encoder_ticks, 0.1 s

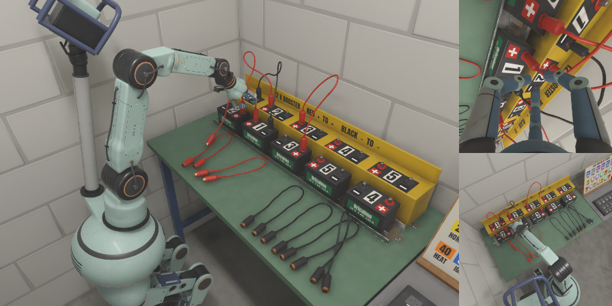R joints -9 2 102 -11 29 16, 565 63 209, 59 2 -80, 80 -1 59, 26, tips 0 -16 143, 21 13 146, -20 11 146. Torso joints 126. Base. Camera -265 -962 949, 46 65 -61, 79 -61 -5
1950,2071,3205,1918,2373,2235,26,0,-16,143,21,13,146,-20,11,146,126,0,0,2048

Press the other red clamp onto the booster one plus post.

1926,2022,3204,1939,2517,2223,35,0,-26,146,24,14,147,-24,13,147,126,0,0,2048
